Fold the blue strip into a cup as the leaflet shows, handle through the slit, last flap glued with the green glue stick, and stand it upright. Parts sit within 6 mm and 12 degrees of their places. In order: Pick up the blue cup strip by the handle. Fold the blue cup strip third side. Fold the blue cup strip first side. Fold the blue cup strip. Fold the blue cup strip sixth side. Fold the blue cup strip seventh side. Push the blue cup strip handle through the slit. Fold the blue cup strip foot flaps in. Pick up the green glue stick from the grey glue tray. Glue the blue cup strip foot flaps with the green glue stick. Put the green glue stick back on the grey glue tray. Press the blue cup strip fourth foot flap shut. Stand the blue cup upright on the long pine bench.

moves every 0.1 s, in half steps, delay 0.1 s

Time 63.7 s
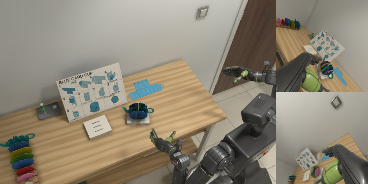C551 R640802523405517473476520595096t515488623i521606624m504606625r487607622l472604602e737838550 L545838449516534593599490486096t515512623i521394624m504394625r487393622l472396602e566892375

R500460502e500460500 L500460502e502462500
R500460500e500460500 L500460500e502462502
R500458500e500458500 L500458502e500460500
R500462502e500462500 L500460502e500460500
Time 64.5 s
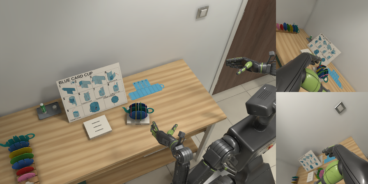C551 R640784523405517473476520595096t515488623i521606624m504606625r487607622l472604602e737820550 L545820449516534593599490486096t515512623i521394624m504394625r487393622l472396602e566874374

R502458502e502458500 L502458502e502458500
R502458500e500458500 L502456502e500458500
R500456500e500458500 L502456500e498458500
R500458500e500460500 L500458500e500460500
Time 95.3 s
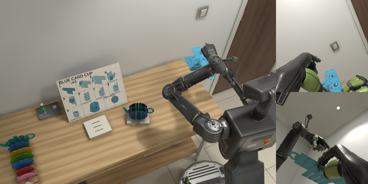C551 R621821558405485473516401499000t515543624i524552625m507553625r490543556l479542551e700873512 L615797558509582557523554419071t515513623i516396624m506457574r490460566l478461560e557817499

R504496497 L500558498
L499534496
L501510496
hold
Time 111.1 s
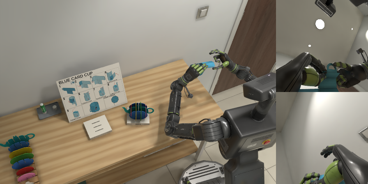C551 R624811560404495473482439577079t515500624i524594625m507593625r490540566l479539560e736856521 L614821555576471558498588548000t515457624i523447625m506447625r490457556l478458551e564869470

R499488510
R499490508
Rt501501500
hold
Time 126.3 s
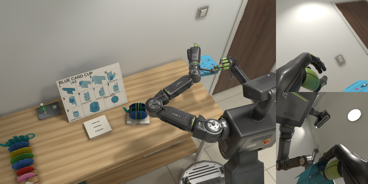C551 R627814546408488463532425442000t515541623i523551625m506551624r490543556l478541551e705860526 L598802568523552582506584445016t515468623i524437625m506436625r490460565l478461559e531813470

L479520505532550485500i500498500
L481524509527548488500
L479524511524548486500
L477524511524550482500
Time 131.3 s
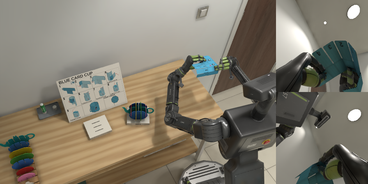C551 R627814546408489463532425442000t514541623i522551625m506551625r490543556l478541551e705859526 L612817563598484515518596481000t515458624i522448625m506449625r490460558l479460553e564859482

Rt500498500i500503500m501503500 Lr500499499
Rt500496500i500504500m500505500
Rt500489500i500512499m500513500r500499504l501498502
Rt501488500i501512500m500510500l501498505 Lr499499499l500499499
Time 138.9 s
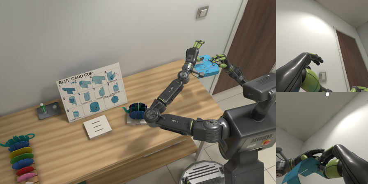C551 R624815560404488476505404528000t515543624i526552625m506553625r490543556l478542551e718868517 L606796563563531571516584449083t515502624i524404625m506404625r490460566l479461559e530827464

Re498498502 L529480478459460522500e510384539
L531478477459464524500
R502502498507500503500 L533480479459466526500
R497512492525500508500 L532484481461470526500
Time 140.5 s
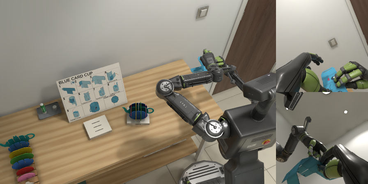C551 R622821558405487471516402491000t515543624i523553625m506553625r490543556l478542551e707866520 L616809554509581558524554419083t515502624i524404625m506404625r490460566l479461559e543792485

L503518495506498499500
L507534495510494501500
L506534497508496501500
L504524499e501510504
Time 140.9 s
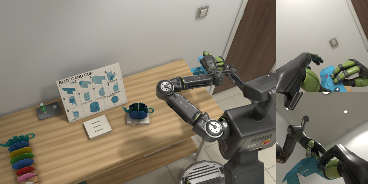C551 R622821558405487471516402491000t515543624i523553625m506553625r490543556l478542551e708866520 L616813554508579561526558423083t515502624i524404625m506404625r490460566l479461559e544794486

L500520502
R501496496 L499518504
L495516509
L496514513
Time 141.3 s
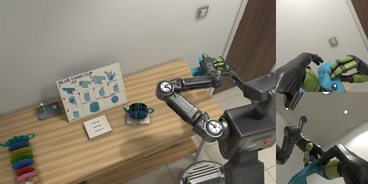C551 R622821557405487471516402491000t514543624i523553625m506553625r490543556l478542551e708866520 L616818555508578562526558423083t515502624i524404625m506404625r490460566l479461559e544797487

L494510517
L494506517
L494500515
L496498513
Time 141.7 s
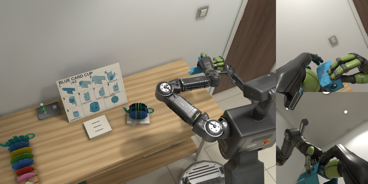C551 R622821558405487471516402491000t514543624i523553625m506553625r490543556l478542551e708866520 L615820559508578562526558423084t515503624i524404625m506404625r490460566l479461559e544799487

L497496508
L500498502
L503498495
L505498491t500498500
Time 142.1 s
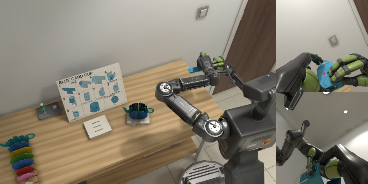C551 R622821558405487471516402491000t514543624i523553625m506553625r490543556l478542551e708866520 L614820560508578562526558423085t515504624i524404625m506404625r490460566l479461559e544799487

L507496481
L510490470e500488498
L511474466
L510460468498500498500
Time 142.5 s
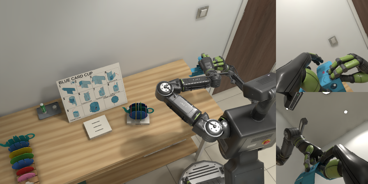C551 R622821557405487471516402491000t514543624i523553625m506553625r490543556l478542551e708866520 L616819556508578562526558423083t515502624i524404625m506404625r490460566l479461559e544798487

L509456477487500496500
L502462486473500492500
L499472494456500486500t500501500
L498480500441502480500e510468499
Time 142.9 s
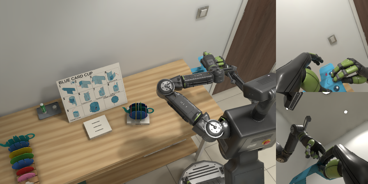C551 R622821557405487471516402491000t514543624i523553625m506553625r490543556l478542551e708866520 L617811552511586550528545416083t515502624i524404625m506404625r490460566l479461559e544792486

L498486502436502477500
L498490500434502477500
L498498500436502479500
Rt503534481m499482488 L498504502445502482500
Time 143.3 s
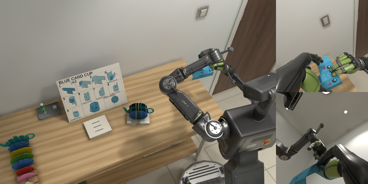C551 R622821557405487471516402491000t514543624i523553625m506553625r490543556l478542551e708866520 L616809551526596505531496405084t515503624i524404625m506404625r490460566l479461559e548787487

L499516504468502488500
L499528504
L498528502
L498522502
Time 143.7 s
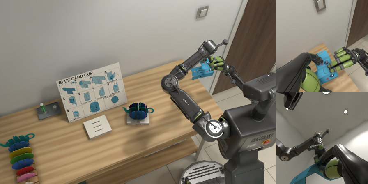C551 R622821558405487471516402491000t514543624i523553625m505553625r490543556l478542551e708866520 L616814552533593485529475408084t515503624i524404625m506404625r490460566l479461559e551789491

L500520500
L502520498
L503520493
L504518489
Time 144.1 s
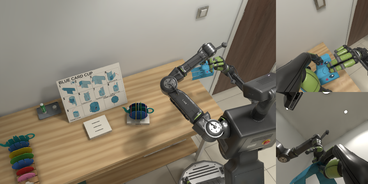C551 R622821557405487471516402491000t514543624i523553625m505553625r490543556l478542551e708866520 L616818552533593486529475408084t515503624i524404625m506404625r490460566l479461559e550792491

L504514485
L506512483m501501500
L506508485
L504504489
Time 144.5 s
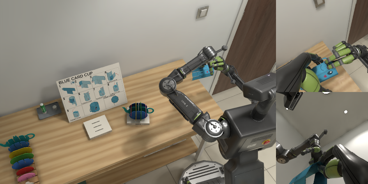C551 R622821557405487471516402491000t514543624i523553625m505553625r490543556l478542551e708866520 L617822549533593486529476408084t515503624i524404625m507404625r490460566l479461559e548794490

Lm500501500
hold
L498496502
L497490508m499501500
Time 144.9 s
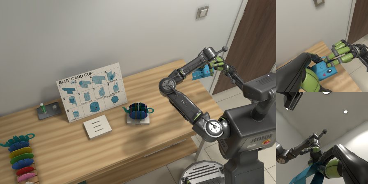C551 R622821557405487471516402491000t514543624i523553625m505553625r490543556l478542551e708866520 L617822548533593486529475408084t515503624i524404625m507404625r490460566l479461559e548795490

L494480517
L493470521
Rt503533481i496482491m499482489 L494452515e515474506
R502498498502500502500 L497438505502500502500t500493500i500506500m500506500e512466500
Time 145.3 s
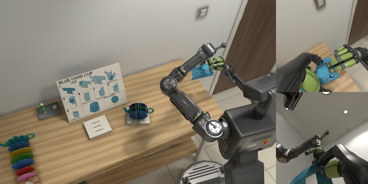C551 R622821558405487471516402491000t514543624i523553625m505553625r490543556l478542551e708866520 L616818553533593485529475408083t515503624i524404625m506405625r490460566l479461559e550793491

R503492493511500504500 L497438492522504509500t500487500i500512500m500512500e496466484
R506488489521500505500 L495446482543508516500t500487500i500512500m500512500
R506488487525502506500 L493450477554508521500t500488500i500512500m500512500
R506486489525502508500 L493452477552510525500t500489500i500512500m500512500
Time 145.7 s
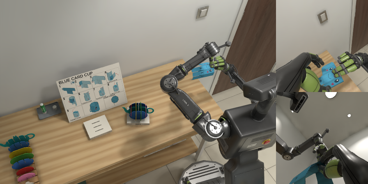C551 R623820556406487470519404481000t515543624i523553625m507553625r490543556l478542551e707865521 L614805552525597504527497404059t515490624i524416625m506416625r490460566l479461559e549786488

R506486489526500510500 L493452479550512527500t500490500i500512500m500512500
R509488491525500508500 L493456481548516527500t500491500i500512500m500512500
R509488491525500508500 L491464483549518529500t500491500i500505500m500505500
R506486489525500508500 L490474487546520528500t500499500i500501500m500501500
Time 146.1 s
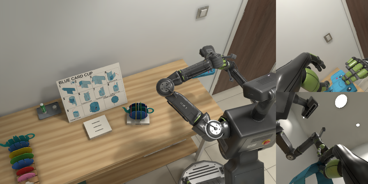C551 R625818554406487468525411463000t515543624i523553625m507553625r490543556l478542551e705862524 L612796549509592539513538408032t515478624i524431625m506431625r490460566l479461559e543784481

R506486487525500508500 L483488494544524514500t501492498i499505499m500505498r500500499l500500499
R506488489523502509500 L476500501542530496500t500497500i500502500m500502500r500500501l500500501e442568438
R506486489523502509500 L471512506540534484500t501488497i499506498m500506498r500500499l500500499e438586422
R506486489523500507500 L469524511537538478500t499500501i500499500m500499501r500500501l500500501
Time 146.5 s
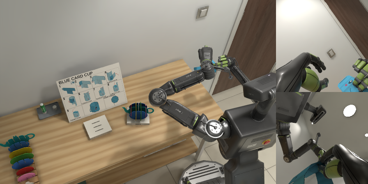C551 R626815553407487467530421447000t515543624i523553625m507553625r490543556l478542551e704859527 L608793550514574566494567426022t516472624i524435625m506434625r490460566l479461559e534792471

R505492491515500504500 L468530515537542474500t500493498i500504499m500504499r500500499l500500499
L468534517537544474500t499505501i501497501m500498501r500500501l500500501
L470534516533544477500t500504501m500498501
L472534518531544477500i500497501
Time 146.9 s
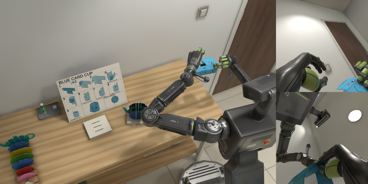C551 R626814551407488466532427440000t515543624i523553625m507553625r490543556l478542551e704857528 L602799553548549573489586450018t515469623i524436625m506436625r490460566l478461559e525813455

L471534520531548475500
L469538525532552473500e540606537
L469538525532554471500
L473536524530556471500
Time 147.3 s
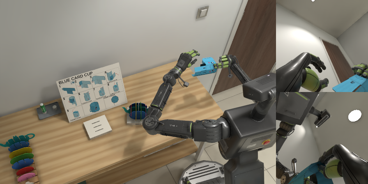C551 R626814551407488466532427440000t515543624i523553625m507553625r490543556l478542551e704857528 L597805557579522558492597475024t515473624i524434625m506434626r490460566l478461560e529834456

L479530521530556469500
L488524518528554470500
L501520510523546474500
R504496497 L514512498514528484500
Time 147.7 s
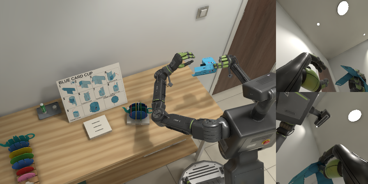C551 R626814551407487466532427440000t515543624i523553625m507553625r490543556l478542551e704857528 L592811560597493524508600497024t515473624i524434625m506434626r490460566l478461560e543843475

L526506486505512493500
L536502472
L546500467500502500500
L548498467
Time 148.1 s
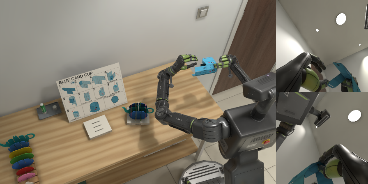C551 R626814551407487465532427440000t515543624i523553625m507553625r490543556l478542551e704857528 L598813556598487515513599500024t515473624i524434625m506434626r490460566l478461560e549846480

L540498472
L522498485
hold
hold
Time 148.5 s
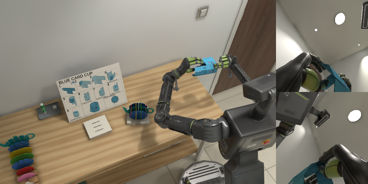C551 R626814551407487465532427440000t515543624i523553625m507553625r490543556l478542551e704857528 L605813552598487514513599500024t515473624i524434625m506434626r490460566l478461560e547849476

hold
hold
L504498497
R503498495
L504498499
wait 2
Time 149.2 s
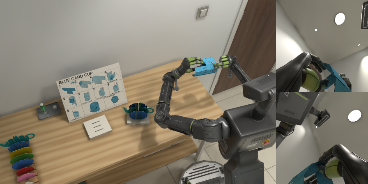C551 R627814551407487465532427440000t515543624i523553625m507553625r490543556l478542551e704857528 L605813552598487514513599500024t515473624i524434625m506434626r490460566l478461560e548849476

hold
L510502499492504497500t500498500i500501500m500501500
L520506501483506494500t500492498i500504499m500504498r500500498l501500499
L531504504487504496500t500496499i500502499m500502499r500500499
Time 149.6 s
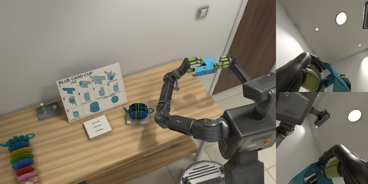C551 R627814551407487465532427440000t515543624i523553625m507553625r490543556l478542551e704857528 L606814552598486513514599495023t515472624i524434625m506434625r490460566l478461560e548849476

L535498503t500501500i500501500m501500500l501500500
L533494501i500499501m500499501r500500501l500500501
L531494502
L520496499
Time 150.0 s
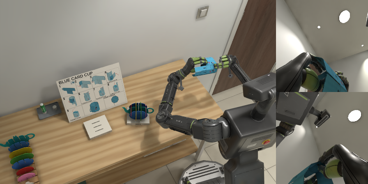C551 R627814551407487465532427440000t515543624i523553625m507553625r490543556l478542551e704857528 L613814553598486512516598491020t515471624i524435625m506435625r490460566l479461560e550851477

L508496499
hold
Lt500496501i500506500m500505500
hold
Lt500495500i500506500m500505500
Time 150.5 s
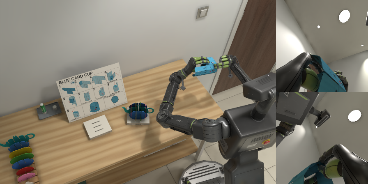C551 R627814551407487465532427440000t515543624i523553625m507553625r490543556l478542551e704857528 L615813553598486513516598491019t515471624i524437626m506437625r490460566l479461560e551851478

Lt500494500i500506500m500505500
Lt500494500i500506500m500505500
Lt500495500i500507500m500505500
Lt500495500i500504500m500505500
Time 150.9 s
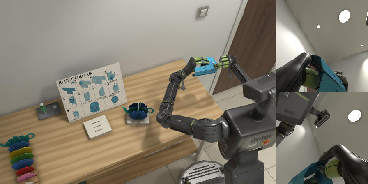C551 R627814551407487465532427440000t515543624i523553625m507553625r490543556l478542551e704857528 L615813553598486513516598491005t515464625i524444626m506443625r490460566l479461560e551851478

Lt500494500i500501499m500505500
Lt501486495i497510496m500505497r500500499l500500499
Lt503473486i496515493m499510493r500500497l500500497
Lt505463478i495519490m499515489l501500497
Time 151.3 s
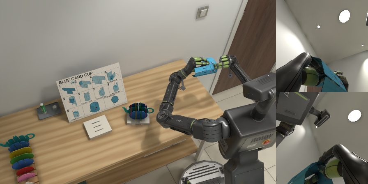C551 R627814551407487465532427440000t515543624i523553625m507553625r490543556l478542551e704857528 L615813553598486513516598491000t515460625i524448626m506448626r490460566l479461560e551851478

Li495517491r500500497
Lt506463479i494518491m499517490r500500497l501499498
Li494520490l500500498
Lr500500497l500500498
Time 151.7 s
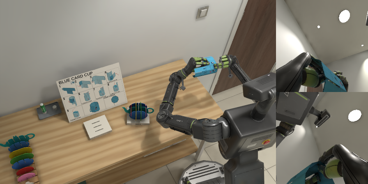C551 R627814551407488465532426440000t515543624i523553625m507553625r490543556l478542551e704857528 L615813553598486513516598491000t514459624i525449626m505448624r490460562l479460557e551851478

Lr500500497l500500498
hold
Rt501525488i497487494m498486492 Lr500499497l500499498
Rt500509497i499495499m499495498
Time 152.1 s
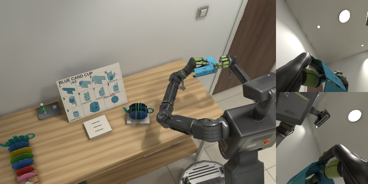C551 R627814551407488465532427440000t515543624i523553625m507553625r490543556l478542551e704857528 L615813553598486513516598491000t515459624i524449626m507448624r490460559l479460554e551851478

Rt500499500i500501500m501501500
Rt500497500i500502500m503503500 Lr500499499l500499498
Rt500495499i500505499m501505499
Rt500489500i500510500m501510500r500498503l500498503
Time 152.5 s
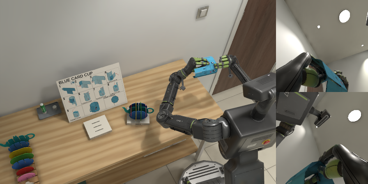C551 R627814551407487465532427440000t515541624i523555626m507555625r490543556l478542551e704857528 L615813553598486513516598491000t515459624i524450626m507448624r490459557l478459552e551851478

Rt500490500i501508500m500507500r500497504l500499503 Lt506464479i494519491r499499499
Rt500494500i501503500r500498506l501498506
R504498499t500494500i500504500m499505500l500499503
R517500504t500484500i500515500m499516500
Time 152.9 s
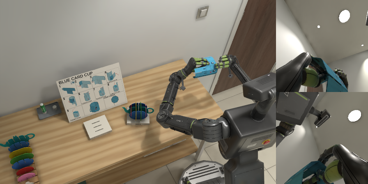C551 R627814551407487466532427440018t515531624i524564625m507563625r490540560l478541554e704857528 L615814553598486513516598491000t515459624i524449626m507448624r490458556l478458551e551851478

R532502510t500478501i500521500m500522500r500500502l500500502
R540504512i500517500m500517500r500500502
R542504512498500498500r500500502 L502500498502500502500
R528500510477498491500r500500502l501500501e516516488 L502510502515498504500
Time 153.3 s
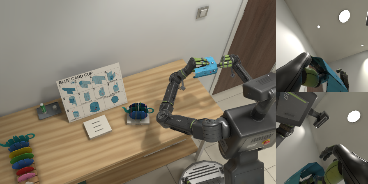C551 R632815553407487466532427440057t515511625i524583625m506583625r490540564l478540557e707857528 L615813553598486513516598491000t515459624i523449626m507448624r490458556l478458551e551851478

R511496506453496485500r500500502 L505520507527496508500
R503496504443496480500l500500501 L505522509534496511500
R503494504442498478500l500499501 L505520509534498511500
R505494503442498478500 L505514503521500507500
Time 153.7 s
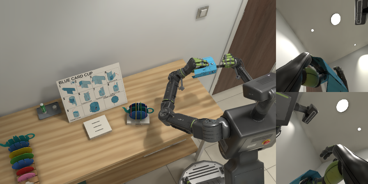C551 R636815556406488467524410465063t515508625i524585625m506586625r490540566l479540559e713862524 L615818555599488513510599509000t515459624i523449626m507448624r490458556l478458551e555851482

R505496503440498478500
R502496502442498478500
R501494504443498480500
R501494506442498478500
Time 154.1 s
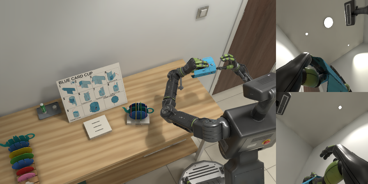C551 R636814557405490470508401508063t515508625i524585625m506586625r490540566l479539559e724866517 L616820556599490512508598518000t515459624i523449626m507448624r490458556l478458551e557849485

R503496506442498478500
R503494504442500478500
R503494504440498478500
R503494504440498478500
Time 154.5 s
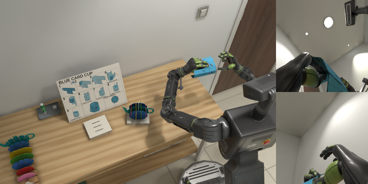C551 R636813559404493472492414550063t515508625i524585625m506586625r490540566l479539559e736863515 L616820556599490512508598518000t515459624i523449626m507448624r490458556l478458551e557849485

R501494506442498478500
R501494506442498478500
R501494506442498478500
R501494504444498478500
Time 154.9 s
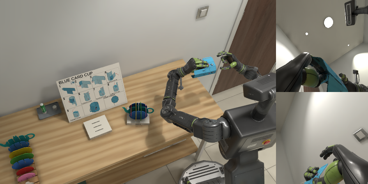C551 R636813560404496472479446581063t515508625i524585625m506586625r490540566l479539559e750850518 L616820556599490512508598518000t515459624i523449626m507448624r490458556l478458551e557849485

R501494504448498479500
R490496499465500485500
R473498492
R460500486
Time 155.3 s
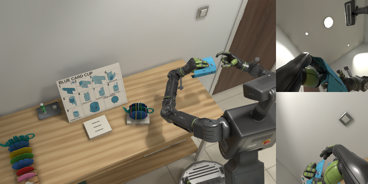C551 R636812561404499472473482595063t515508625i524585625m506586625r490540566l479539559e757829523 L616820556599490512508598518000t515459624i523449626m507448624r490458556l478458551e557849485

R460500486 L498498498
R468506488 Lt507464480r500499500
R479512493
R490516497
